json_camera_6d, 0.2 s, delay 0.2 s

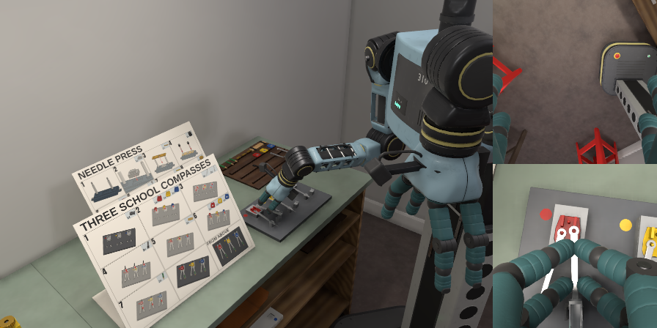R 65 130 1270, -38 62 69, 55 -45 71, 0, tips 18 -7 131, 19 6 130, -19 9 131, -19 -9 131. L 225 94 503, 5 86 51, -17 -49 85, 112, tips 19 66 131, 19 -66 131, -19 -66 131, -19 66 131. Base. Camera 814, -5 -86 -51
{"right": {"position": [0.065, 0.130, 1.270], "rotation": [-0.745, -0.645, 0.170, 0.548, -0.448, 0.706], "gripper": 0.000, "thumb": [0.018, -0.007, 0.131], "index": [0.019, 0.006, 0.130], "middle": [-0.019, 0.009, 0.131], "ring": [-0.019, -0.009, 0.131]}, "left": {"position": [0.225, 0.094, 0.503], "rotation": [-0.985, 0.126, -0.120, -0.167, -0.494, 0.853], "gripper": 0.112, "thumb": [0.019, 0.066, 0.131], "index": [0.019, -0.066, 0.131], "middle": [-0.019, -0.066, 0.131], "ring": [-0.019, 0.066, 0.131]}, "base": [0.000, 0.000, 0.000]}

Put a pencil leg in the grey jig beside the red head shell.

{"right": {"position": [0.066, 0.134, 1.271], "rotation": [-0.753, -0.636, 0.171, 0.540, -0.448, 0.713], "gripper": 0.000, "thumb": [0.019, -0.005, 0.130], "index": [0.019, 0.003, 0.129], "middle": [-0.019, 0.004, 0.129], "ring": [-0.019, -0.004, 0.129]}, "left": {"position": [0.224, 0.095, 0.503], "rotation": [-0.985, 0.126, -0.121, -0.168, -0.494, 0.853], "gripper": 0.112, "thumb": [0.019, 0.066, 0.131], "index": [0.019, -0.066, 0.131], "middle": [-0.019, -0.066, 0.131], "ring": [-0.019, 0.066, 0.131]}, "base": [0.000, 0.000, 0.000]}
